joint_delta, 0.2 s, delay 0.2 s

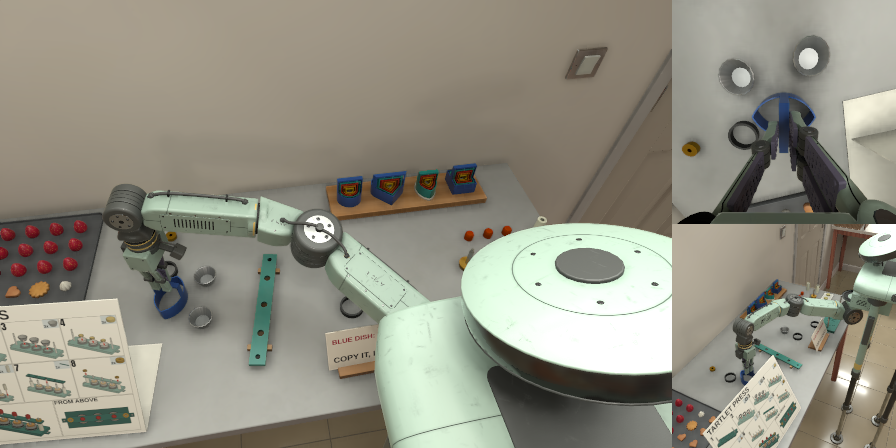R joints -34 106 -92 48 103 -99 12, 571 571 94, 0 0 -100, -95 33 0, 12. Torso joints 618. Base. Camera -61 290 969, 64 -12 -76, -17 -99 1

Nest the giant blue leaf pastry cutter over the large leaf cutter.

R493551509453523447465497 B500500500
